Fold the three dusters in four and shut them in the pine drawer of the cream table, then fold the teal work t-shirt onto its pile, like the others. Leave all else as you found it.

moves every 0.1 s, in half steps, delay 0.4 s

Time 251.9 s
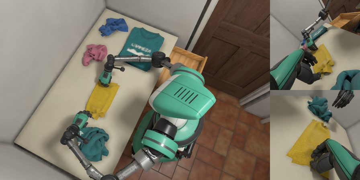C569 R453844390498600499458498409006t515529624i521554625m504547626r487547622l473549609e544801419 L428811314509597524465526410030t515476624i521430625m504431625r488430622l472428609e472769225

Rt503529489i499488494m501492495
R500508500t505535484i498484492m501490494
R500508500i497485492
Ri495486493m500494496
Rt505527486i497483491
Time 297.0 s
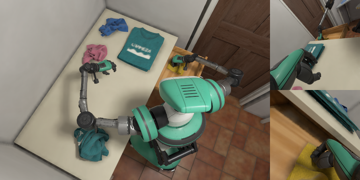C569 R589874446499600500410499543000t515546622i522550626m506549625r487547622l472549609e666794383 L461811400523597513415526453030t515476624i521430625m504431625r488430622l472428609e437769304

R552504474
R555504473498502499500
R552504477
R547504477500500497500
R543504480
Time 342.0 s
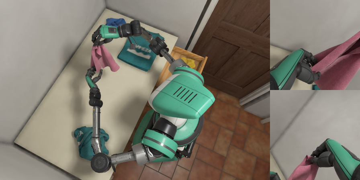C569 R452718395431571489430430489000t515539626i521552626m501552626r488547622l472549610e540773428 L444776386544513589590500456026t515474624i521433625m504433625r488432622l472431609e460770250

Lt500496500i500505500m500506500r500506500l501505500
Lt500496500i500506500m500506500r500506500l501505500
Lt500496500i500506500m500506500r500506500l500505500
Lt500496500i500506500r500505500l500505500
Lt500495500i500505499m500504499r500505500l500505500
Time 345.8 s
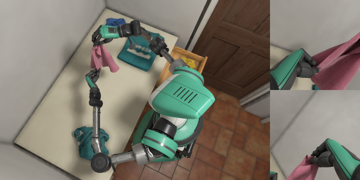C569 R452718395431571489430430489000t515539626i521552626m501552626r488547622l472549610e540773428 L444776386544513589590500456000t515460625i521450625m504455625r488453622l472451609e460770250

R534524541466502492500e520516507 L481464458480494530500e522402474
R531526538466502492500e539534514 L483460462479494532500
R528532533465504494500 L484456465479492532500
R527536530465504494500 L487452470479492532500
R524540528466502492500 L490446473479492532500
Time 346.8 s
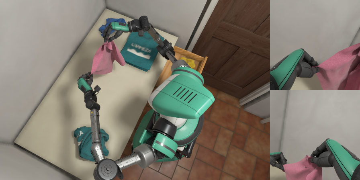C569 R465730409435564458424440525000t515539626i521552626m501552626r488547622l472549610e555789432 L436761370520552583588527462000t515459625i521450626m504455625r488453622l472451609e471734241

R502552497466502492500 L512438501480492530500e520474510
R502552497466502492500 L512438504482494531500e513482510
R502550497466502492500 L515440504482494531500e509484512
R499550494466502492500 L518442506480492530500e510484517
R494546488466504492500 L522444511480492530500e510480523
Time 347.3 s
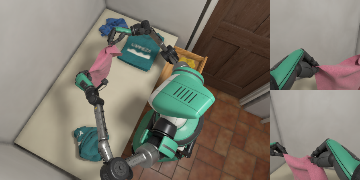C569 R468743411438552441422456544000t515539626i521552626m501552626r488547622l472549610e563801430 L435746367496569573581545462000t515458625i521450626m504455625r488453622l472451609e482719242

R490546483466504492500 L524448518482492531500e507480530
R488542476466502492500 L528450526480492533500e504480538
R486540469468502493500 L530454530482492531500e499486544
R486532472472502494500 L527464528485494524500e496492539
R488522479481502496500 L520474520490496517500e494498531
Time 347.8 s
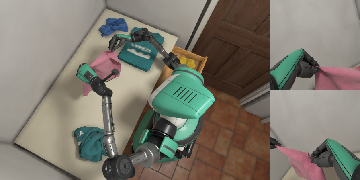C569 R468756409439535429421478557000t515539626i521552626m501552626r488547622l472549610e569813423 L439731368472576558569558457000t515458625i521449626m504455625r488453622l472451609e485714246

R494510488490500497500 L512486511494498511500e495500516
hold
hold
hold
hold
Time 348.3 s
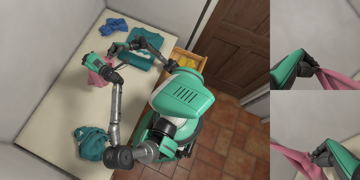C569 R464764403439518423422498562000t515539626i521552626m501552626r488547622l472549610e569821415 L445720374450575544557567452000t514457624i522449626m504455625r488453622l472451609e485711255

Rt505541478i497476488r500501500l500501500
Rt503526488i499488495m503496496r499508501l499507501
Rt501499497i500507500m502510499r499518501l498519501
Rt500481499i499514499m501516499r499524500l500525500
Rt500478499i499519499m502519499r501517499l501517499
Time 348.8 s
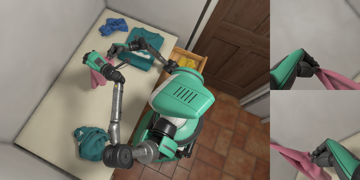C569 R464765402439517423421500562000t515540626i521552626m501552626r488547622l472549610e569821415 L445720374449574544556567451000t514457624i522449626m504455625r488453622l472451609e484711256

Rt500483500i499516499m501513500l502508499
Rt500494500i500508500m501506500r501504499l501503499
Rr500502500
Rt500501500
hold
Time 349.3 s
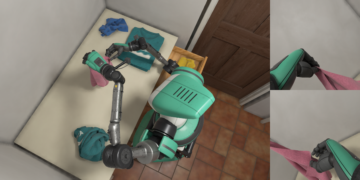C569 R464765402439517423421500562026t515526624i521566625m503568625r487570622l472573610e569821415 L445720374449574544556567451000t514457624i522449626m504455625r488453622l472451609e484711256

hold
hold
hold
hold
hold
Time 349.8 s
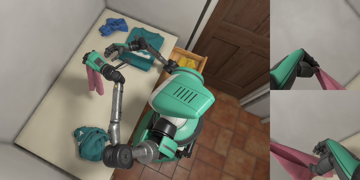C569 R464765402439517423421500562039t515520624i521574625m504574625r487574622l473576609e569821415 L445720374449574544556567451000t514457624i522449626m504455625r488453622l472451609e484711256

hold
hold
R509500512
R518502526
R528508539
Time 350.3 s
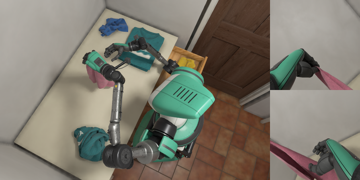C569 R464765402439517423421500562038t515520624i521574625m504574625r487574622l473576609e569821415 L445720374449574544556567451000t514457624i522449626m504455625r488453622l472451609e484711256

R535514546
R532518544
R525524534
R516530519
R510536510
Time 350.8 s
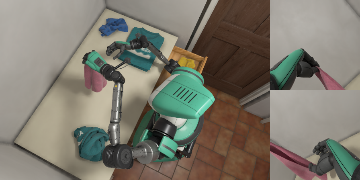C569 R467766407439517423421500562038t515520624i521574625m504574625r487574622l473576609e573821415 L445720374449574544556567451000t514457624i522449626m504455625r488453622l472451609e484711256

R506546505
R506554502
R504548501
R502536501
R500520500500502500500
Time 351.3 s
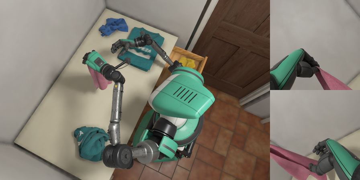C569 R473773414439517422421500562038t515520624i521574625m504574625r487574622l473576609e580824413 L445720374449574544556567451000t514457624i522449626m504455625r488453622l472451609e484711256

hold
hold
hold
hold
hold
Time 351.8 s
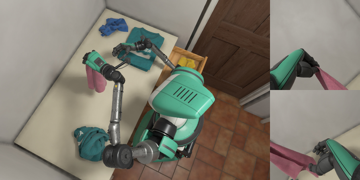C569 R474784415439517423421500562038t515520624i521574625m504574625r487574622l473576609e584828407 L445720374449574544556567451000t514457624i522449626m504455625r488453622l472451609e484711256

hold
hold
hold
hold
hold
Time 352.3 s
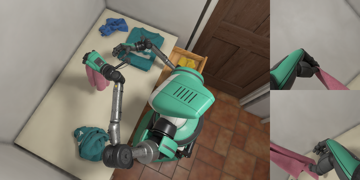C569 R474784415439517423422500562038t515520624i521574625m504574625r487574622l473576609e584828407 L445720374449574544556567451000t514457624i522449626m504455625r488453622l472451609e484711256

hold
hold
hold
hold
hold
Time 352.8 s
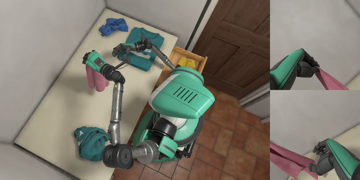C569 R474784415439517423422500562038t515520624i521574625m504574625r487574622l473576609e584828407 L445720374449574544556567451000t514457624i522449626m504455625r488453622l472451609e484711256

hold
hold
hold
hold
hold
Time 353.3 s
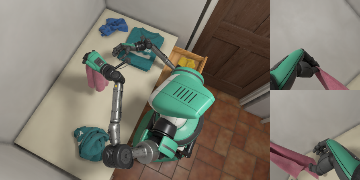C569 R474784415439517423422500562038t515520624i521574625m504574625r487574622l473576609e584828407 L445720374449574544556567451000t514457624i522449626m504455625r488453622l472451609e484711256

hold
hold
hold
hold
hold
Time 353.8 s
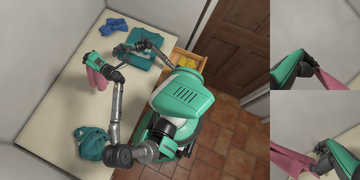C569 R474784415439517423422500562038t515520624i521574625m504574625r487574622l473576609e584828407 L445720374449574544556567451000t514457624i522449626m504455625r488453622l472451609e484711256

hold
hold
hold
hold
hold
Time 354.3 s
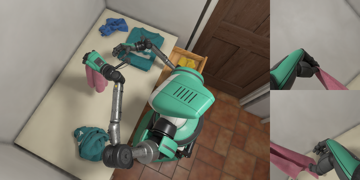C569 R474784415439517423422500562038t515520624i521574625m504574625r487574622l473576609e584828407 L445720374449574544556567451000t514457624i522449626m504455625r488453622l472451609e484711256

hold
hold
hold
hold
hold
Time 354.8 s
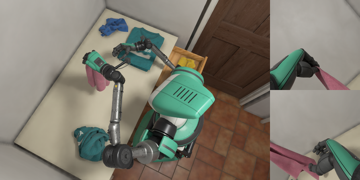C569 R474784415439517423422500562038t515520624i521574625m504574625r487574622l473576609e584828407 L445720374449574544556567451000t514457624i522449626m504455625r488453622l472451609e484711256

hold
hold
hold
hold
hold
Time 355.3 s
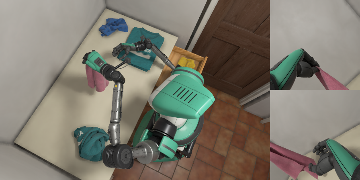C569 R474784415439517423422500562038t515520624i521574625m504574625r487574622l473576609e584828407 L445720374449574544556567451000t514457624i522449626m504455625r488453622l472451609e484711256

hold
hold
hold
hold
hold
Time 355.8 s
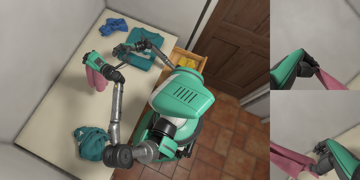C569 R474784415439517423422500562038t515520624i521574625m504574625r487574622l473576609e584828407 L445720374449574544556567451000t514457624i522449626m504455625r488453622l472451609e484711256

hold
hold
hold
hold
hold
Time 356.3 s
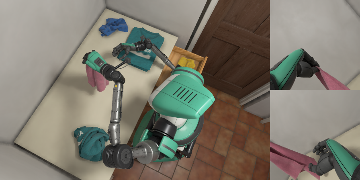C569 R474784415439517423422500562038t515520624i521574625m504574625r487574622l473576609e584828407 L445720374449574544556567451000t514457624i522449626m504455625r488453622l472451609e484711256

hold
hold
hold
hold
hold
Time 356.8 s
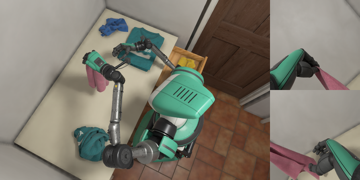C569 R474784415439517423422500562038t515520624i521574625m504574625r487574622l473576609e584828407 L445720374449574544556567451000t514457624i522449626m504455625r488453622l472451609e484711256

hold
hold
hold
hold
hold
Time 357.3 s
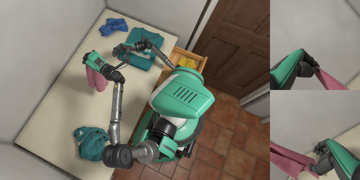C569 R474784415439517423422500562038t515520624i521574625m504574625r487574622l473576609e584828407 L445720374449574544556567451000t514457624i522449626m504455625r488453622l472451609e484711256

hold
hold
hold
hold
hold
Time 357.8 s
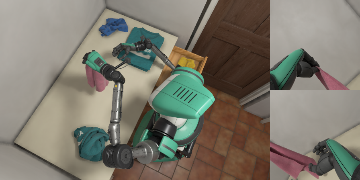C569 R474784415439517423422500562038t515520624i521574625m504574625r487574622l473576609e584828407 L445720374449574544556567451000t514457624i522449626m504455625r488453622l472451609e484711256

hold
hold
hold
hold
hold
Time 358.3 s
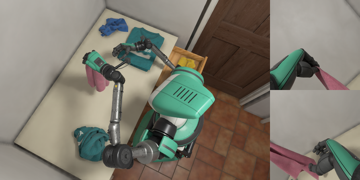C569 R474784415439517423422500562038t515520624i521574625m504574625r487574622l473576609e584828407 L445720374449574544556567451000t514457624i522449626m504455625r488453622l472451609e484711256

hold
hold
hold
hold
R500510493500496500500t500498500i500502500m500502500r500502500l500502500
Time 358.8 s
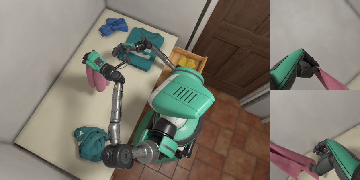C569 R474784415439517423422500562038t515520624i521574625m504574625r487574622l473576609e584828407 L445720374449574544556567451000t514457624i522449626m504455625r488453622l472451609e484711256

R498522486500494500500
R495534476500490500500i500501500m500501500
R494540468500488500500
R492542464498486499500
R492538464500486500500
R490534463500486500500
R488530463500488500500
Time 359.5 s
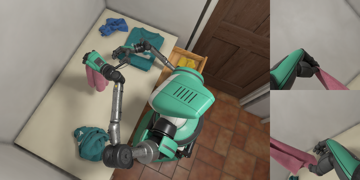C569 R474789411443517420418500558042t515519624i521575626m504576625r487576622l473578609e585829405 L445720374449574544556567451000t514457624i522449626m504455625r488453622l472451609e484711256

R484524461500488500500
R483518460500486500500
R479514454501488498500
R475510449501490498500
R475510446500490500500e474506485
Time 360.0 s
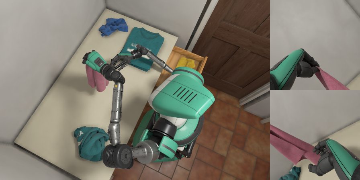C569 R471798401453517413412500547042t515519624i521575626m504576625r487576622l473578609e584831401 L445720374449574544556567451000t514457624i522449626m504455625r488453622l472451609e484711256

R477508448500490500500
R480506457500490500500
R481502468500490500500
R472500487
R462500504
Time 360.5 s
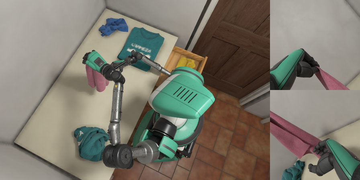C569 R466802389462517409408500538042t515519624i521575626m504576625r487576622l473578609e579832399 L445720374449574544556567451000t514457624i522449626m504455625r488453622l472451609e484711256

R459500512
R466500512
R481498508
R495498504 L501498498
hold
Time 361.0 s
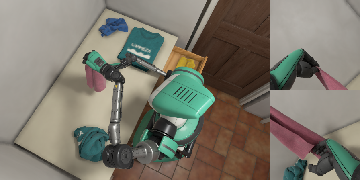C569 R459803383469517407405500532042t515519624i521575625m504575625r487576622l473578609e571832398 L445720374449574544556567451000t514457624i522449626m504455625r488453622l472451609e484711256

hold
hold
hold
hold
hold
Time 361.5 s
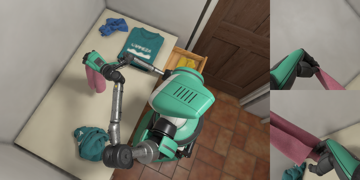C569 R454803385468517407405500532042t515519624i521575626m504575625r487576622l473578609e567831399 L445720374449574544556567451000t514457624i522449626m504455625r488453622l472451609e484711256

hold
hold
hold
hold
hold
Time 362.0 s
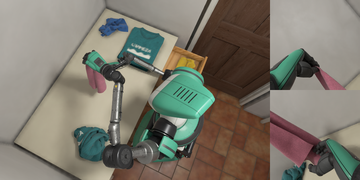C569 R454803385468517407405500532042t515519624i521575626m504575625r487576622l473578609e567831399 L445720374449574544556567451000t514457624i522449626m504455625r488453622l472451609e484711256

hold
hold
hold
hold
hold
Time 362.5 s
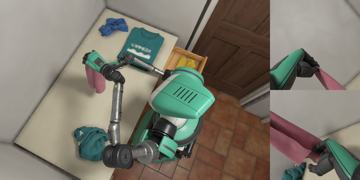C569 R454803385468517407405500532042t515519624i521575626m504575625r487576622l473578609e567831399 L445720374449574544556567451000t514457624i522449626m504455625r488453622l472451609e484711256

hold
hold
hold
hold
hold
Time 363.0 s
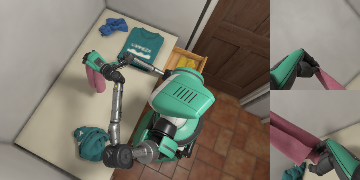C569 R454803385468517407405500532042t515519624i521575626m504575625r487576622l473578609e567831399 L445720374449574544556567451000t514457624i522449626m504455625r488453622l472451609e484711256

hold
hold
hold
hold
hold
hold
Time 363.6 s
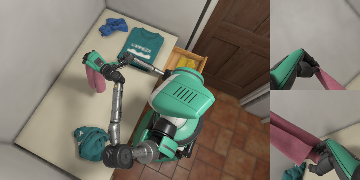C569 R454803385468517407405500532042t515519624i521575626m504575625r487576622l473578609e567831399 L445720374449574544556567451000t514457624i522449626m504455625r488453622l472451609e484711256

hold
R500492500
R497482500
R497470500
R497462500
R496458502
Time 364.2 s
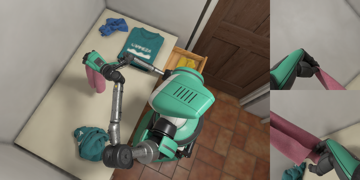C569 R454803385468517407405500532042t515519624i521575626m504575625r487576622l473578609e567831399 L445720374449574544556567451000t514457624i522449626m504455625r488453622l472451609e484711256

R496460502
R497466500
R499476502
R499486502
hold
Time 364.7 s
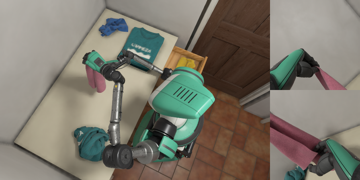C569 R453795385468517407405500532042t515519624i521575626m504575625r487576622l473578609e564829402 L445720374449574544556567451000t514457624i522449626m504455625r488453622l472451609e484711256

hold
hold
hold
hold
hold
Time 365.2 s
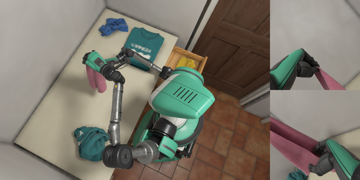C569 R453790385468518407405500532042t515519624i521575626m504575625r487576622l473578609e562827404 L445720374449574544556567451000t514457624i522449626m504455625r488453622l472451609e484711256

hold
hold
hold
hold
hold
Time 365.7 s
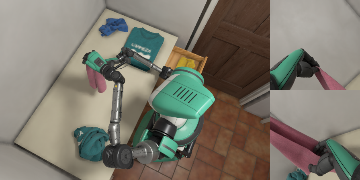C569 R453790385468517407405500532042t515519624i521575625m504575625r487576622l473578609e562827404 L445720374449574544556567451000t514457624i522449626m504455625r488453622l472451609e484711256

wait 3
R500500497t500502500i500497500m500498500r500497500l500498500
R499500494t500505500i500495500m500495500r500495500l500495500
R499498494i500495500r500494500
R499498494t500504500i500495500m500495500r500494500l500495500
Rt500503500i500495500m500495500r500494500l500495500
Rt500503500i500495500m500495500r500494500l500495500
Rt500503500i500494500m500495500r500494500l500495500
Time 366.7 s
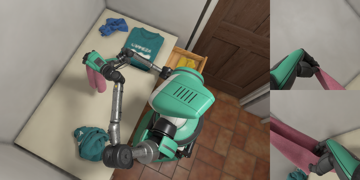C569 R453790385468517407405500532037t515521624i521572626m504573625r487573622l473575609e562827403 L445720374449574544556567451000t514457624i522449626m504455625r488453622l472451609e484711256

Rt500503500i500494500m500495500r500494500l500495500
Rt500503500i500494500m500495500r500494500l500495500
Rt499504500i500494500m500495500r500494500l500495500
Rt499504500i500494500m500495500r500494500l500495500
Rt500504500i500494499m500495500r500494500l500495500
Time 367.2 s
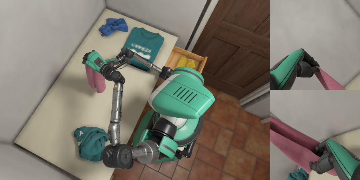C569 R452790384468517407405500532024t515526624i521564626m504565625r487563622l473567609e561827403 L445720374449574544556567451000t514457624i522449626m504455625r488453622l472451609e484711256

Rt500504500i500494499m500495500r500494500l500495500
Rt500504500i500495500m500495500r500494499l500495500
Rt500504500i500496500m500495500r500495499l500495500
Rt500505500i500495499m500495500l500495500
Rt500505500m500495500l500495500
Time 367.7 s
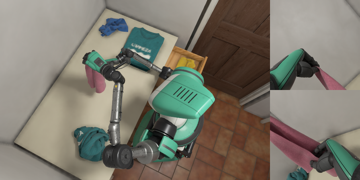C569 R452790384468517407405500532009t515531624i521554626m504557625r487554622l473559609e561827403 L445720374449574544556567451000t514457624i522449626m504455625r488453622l472451609e484711256

Rt500506500m500495500l500496500
hold
Rt501517494i499490496m500494497
Rt503531486i497483492m501490494
Rt505541478i496478488m502487492
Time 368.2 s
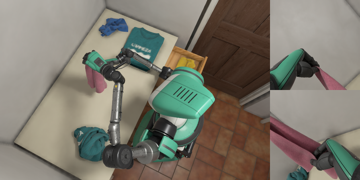C569 R452790384468517407405500532000t515536625i521550625m504550626r487547621l473551609e561827403 L445720374449574544556567451000t514457624i522449626m504455625r488453622l472451609e484711256

Ri496479489
hold
hold
hold
hold
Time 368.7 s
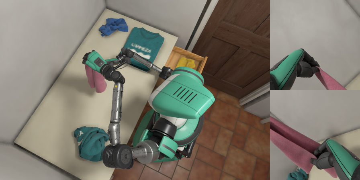C569 R452790384468517407405500532000t515538625i523548625m503549626r487547621l473549609e561827403 L445720374449574544556567451000t514457624i522449626m504455625r488453622l472451609e484711256

hold
hold
hold
hold
hold
